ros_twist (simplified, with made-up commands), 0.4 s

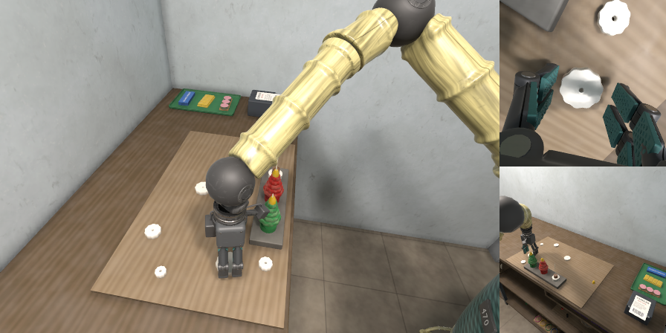R 686 63 49, 0 1 -100, -53 85 1, 67. Camera 519 374 607, 30 -71 -64, -90 -43 5

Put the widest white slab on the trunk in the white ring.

twist: {linear: {x: 0.002, y: 0.000, z: -0.042}, angular: {x: 0.00, y: 0.00, z: 0.00}}
gripper: {position: 0.067}
